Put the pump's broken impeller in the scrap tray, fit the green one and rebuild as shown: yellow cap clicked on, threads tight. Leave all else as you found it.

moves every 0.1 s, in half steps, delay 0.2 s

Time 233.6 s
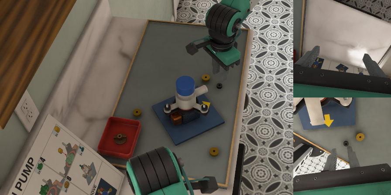C551 R536727450500600499454501589026e603663515 L490696326500600499487499401110e527660243

R502502502
hold
hold
R502514498
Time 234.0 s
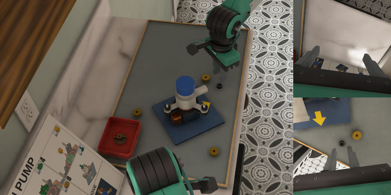C551 R537729452500600500455500589026e604663515 L490696326500600499487499401110e527660243

R502532498
R502542498
R502542498
R502532498
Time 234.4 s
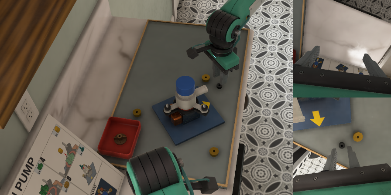C551 R537735452500600500455500589026e604665515 L490696326500600499487499401110e527660243

R502520498
R502508498
R502504498500500500474e492492498
Re494496498
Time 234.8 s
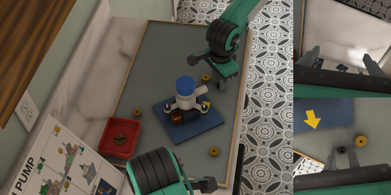C551 R537741452500600500455500589026e603667514 L490696326500600499487499401110e527660243

hold
hold
hold
hold
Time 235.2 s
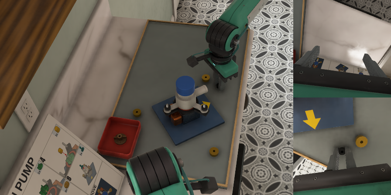C551 R537741452500600500455500589016e602666514 L490696326500600499487499401110e527660243

hold
R502478498
R500456498
R492438494500506500500
R478424488500514500500
R458418479500518500500e454472483
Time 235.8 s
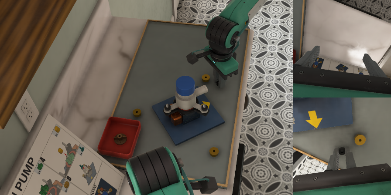C551 R536735452500600500456500590016e603664514 L490696326500600499487499401110e527660243

R440416471500518500500e434470475
R429422467500520500500e426470469 Le500510504
R429434465500520500500
R433452467502516500500
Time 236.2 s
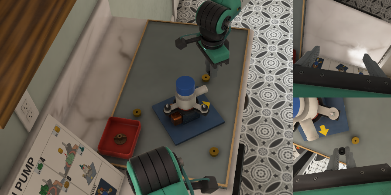C551 R526717447500600500468500595016e591658510 L490696326500600499487499401110e527660243

R444474471502512502500
R464502481500510502500
R482520492500508502500
R496526498500506502500
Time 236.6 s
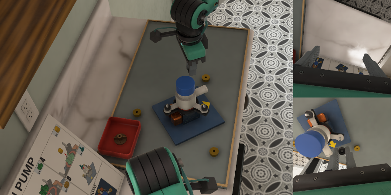C551 R512709441500600500479500598016e579656504 L490696326500600499487499401110e527661243

R502522500500504500500
R502512500
hold
R502498498
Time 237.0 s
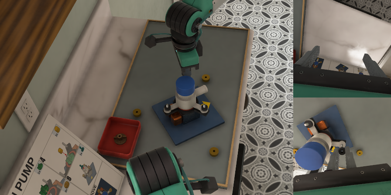C551 R510715441500600500483500599016e578658504 L490696326500600499487499401110e527661243

hold
hold
R502502500
R502504500
R502506500
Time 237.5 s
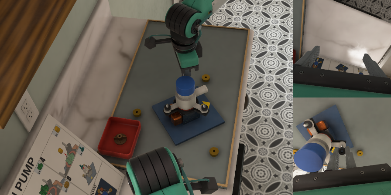C551 R510715441500600500483500599016e578658504 L490696326500600499487499401110e527661243

R502506498
R504504498500498500500
R504504500500494500500
R502504500500492502500
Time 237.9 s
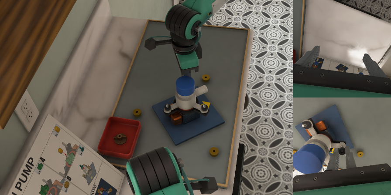C551 R510716440500600500483500599016e578658504 L490696326500600499487499401110e527661243

R502504500500492500500
R502504498500490500500
R502504498500490500500
R502506498
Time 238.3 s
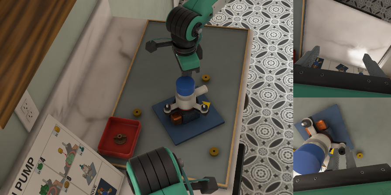C551 R510718441500600500477500597016e578659504 L490696326500600499487499401110e527661243

R502508500
R502510500
R502510500
R502510498
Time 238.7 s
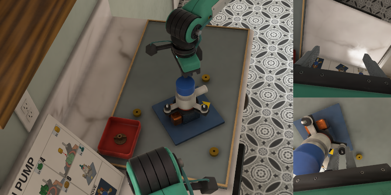C551 R510720441500600500474500596016e578660504 L490696326500600499487499401110e527661243

R502508498500500500510
hold
R502500500
hold
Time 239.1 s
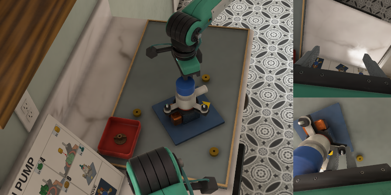C551 R510722440500600500474500596026e578661504 L490696326500600499487499401110e527661243

hold
hold
R502480498e498484498
R502460498500494500500e498478498
R502444498500468500500
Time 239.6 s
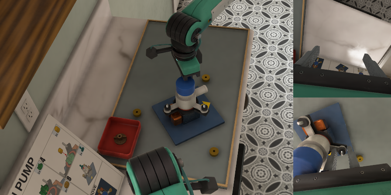C551 R510720441500600500473500596026e578659504 L490696326500600499487499401110e527661243

R504442502500444500500
R514458514500436500500
R524478526500436500505
R539502543498424500500
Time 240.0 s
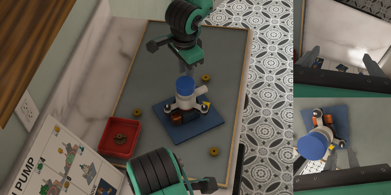C551 R511710442500600500443500582026e580656505 L490696326500600499487499401110e527661243

R549522555498408500500
R549544553500402500500e562518531
R541558543500400500500e550518523
R533564538500406500500e538520515
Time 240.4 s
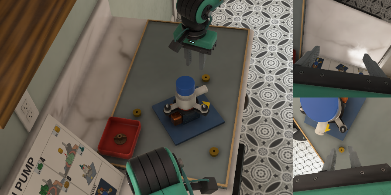C551 R520715452500600500405500531031e593659511 L491696326500600499487499401110e527661243

R528560532500416500500
R522546522500438500500
R514526512500460500500
R508510504500482500500
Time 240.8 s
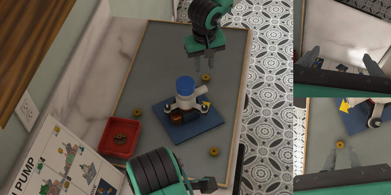C551 R526727459500600500404500471031e601663514 L490696326500600499487499401110e527661243

R504502500
R502498498500500500500
hold
R502500498
R502514498
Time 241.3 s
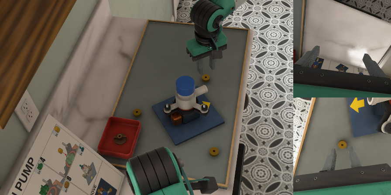C551 R527729460500600500407500463031e602663514 L490696326500600499487499401110e527661243

R502532498
R502540500
R502542500
R502532498
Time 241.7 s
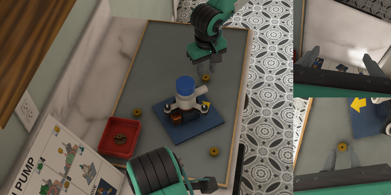C551 R527735460500600500407500463031e601665514 L490696326500600499487499401110e527661243

R502520498
R502508498
R502504498500500500469
hold
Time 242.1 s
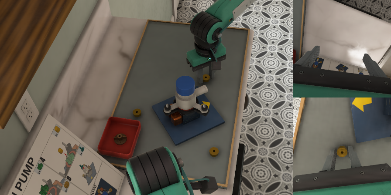C551 R527741460500600500407500463031e601667514 L490696326500600499487499401110e527661243

hold
hold
R502480500500496502500
R502456498500488502500
R494432490500456500500e488476498
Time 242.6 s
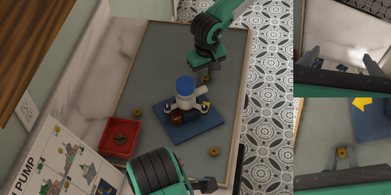C551 R527741460500600500407500463025e601667514 L490696326500600499487499401110e527661243

R486418480500422500500
R476414468500406500500
R469418460502404500500
R463426455502402500500
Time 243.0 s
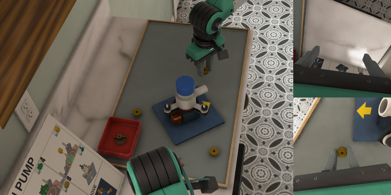C551 R524723456500600499436499423025e598662513 L490696326500600499487499401110e527661243

R461434449500404500500e438470471
R459454447500412500500
R461474449500422500500
R471500460500438500500
